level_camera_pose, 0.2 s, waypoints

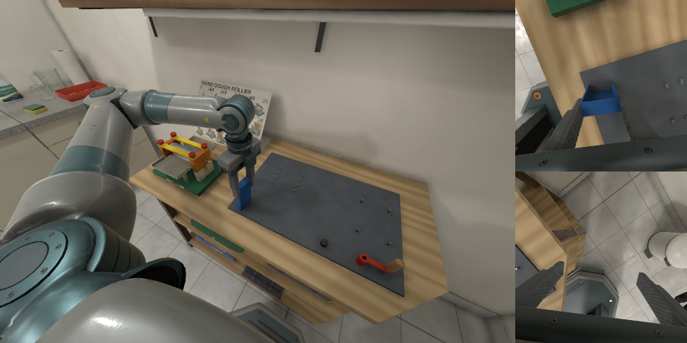R 559 362 9, 0 100 0, 29 0 -96, 128. L -48 439 371, 0 100 0, 61 0 79, 57. Base. Head 29 44. Camera 546, 0 70 72, 100 0 0
R640590252500600500529500404128 L488610343500600500561500579057 B500500500 E500500

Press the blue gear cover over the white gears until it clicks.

L488608343500600500561500579047
